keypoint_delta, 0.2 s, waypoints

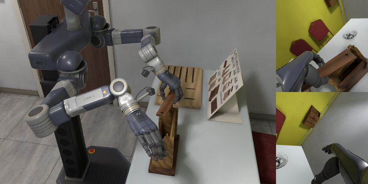R 31 708 661, 21 91 -36, 47 -42 -78, 96, tips 15 -12 123, 21 106 124, 4 106 125, -13 107 122, -28 104 102. L 123 780 1034, 0 100 0, -91 0 41, 37, tips 15 -18 124, 24 -70 126, 6 -70 125, -10 -42 56, -22 -41 51. Base. Camera 1084, -2 58 81, 100 3 0

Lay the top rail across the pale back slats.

R500500500t500500500r500500500l500500500 L495510456514500488490499510t501482496i499509498m499510497r500500500l501500501 B500500500
